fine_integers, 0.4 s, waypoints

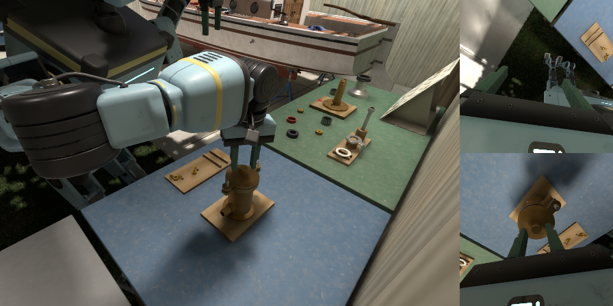R 519 -123 168, 0 1 -100, -86 -51 0, 37. L 253 350 367, 0 0 -100, 0 -100 0, 110. Base. Camera 604 -567 536, -21 77 -60, 95 30 5
51906,-12261,16848,-27217,15523,87,3656,25325,35020,36660,31415,0,-5,11000,0,0,0

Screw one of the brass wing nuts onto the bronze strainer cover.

46409,-9458,19101,-28514,13089,115,5057,25306,35028,36675,31415,1,1,11000,-18,-11,-2
